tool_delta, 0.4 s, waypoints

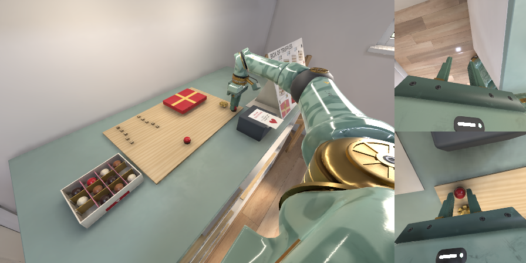R 181 402 639, -2 100 0, -64 -1 -77, 30. L -518 351 -19, 0 100 0, 94 -1 34, 38. Base. Head -46 42. Camera 1239, 0 67 75, 100 0 0

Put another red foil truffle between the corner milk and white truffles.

R500500495500500500492 L500500500 B500500500 E501500
